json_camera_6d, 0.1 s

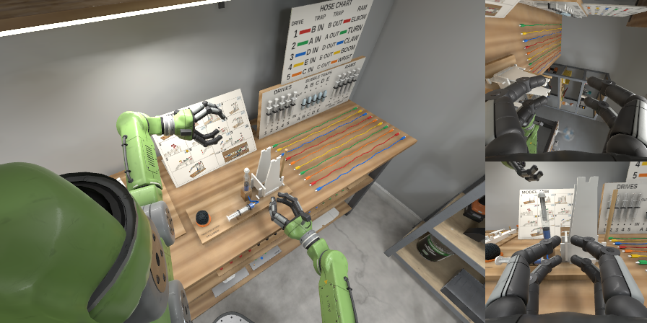R 122 139 772, -54 -64 55, 84 -40 35, 13, tips 19 -15 146, 18 15 146, -18 15 147, -18 -15 147. L -74 -122 716, 91 -9 40, 19 -77 -61, 60, tips 18 38 139, 18 -38 139, -18 -38 139, -18 38 139. Base. Head 29 49. Camera 775, 0 -66 -75
{"right": {"position": [0.122, 0.139, 0.772], "rotation": [0.005, -0.652, -0.759, 0.844, -0.404, 0.353], "gripper": 0.013, "thumb": [0.019, -0.015, 0.146], "index": [0.018, 0.015, 0.146], "middle": [-0.018, 0.015, 0.147], "ring": [-0.018, -0.015, 0.147]}, "left": {"position": [-0.074, -0.122, 0.716], "rotation": [-0.365, -0.635, 0.681, 0.193, -0.767, -0.612], "gripper": 0.060, "thumb": [0.018, 0.038, 0.139], "index": [0.018, -0.038, 0.139], "middle": [-0.018, -0.038, 0.139], "ring": [-0.018, 0.038, 0.139]}, "base": [0.000, 0.000, 0.000], "head": [0.501, 0.848]}

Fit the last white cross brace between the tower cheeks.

{"right": {"position": [0.122, 0.139, 0.772], "rotation": [0.005, -0.651, -0.759, 0.845, -0.403, 0.352], "gripper": 0.013, "thumb": [0.019, -0.015, 0.147], "index": [0.018, 0.014, 0.146], "middle": [-0.018, 0.015, 0.147], "ring": [-0.018, -0.016, 0.147]}, "left": {"position": [-0.128, -0.095, 0.731], "rotation": [-0.383, -0.617, 0.688, 0.291, -0.787, -0.544], "gripper": 0.060, "thumb": [0.018, 0.039, 0.139], "index": [0.018, -0.038, 0.139], "middle": [-0.018, -0.038, 0.139], "ring": [-0.018, 0.038, 0.139]}, "base": [0.000, 0.000, 0.000], "head": [0.503, 0.848]}
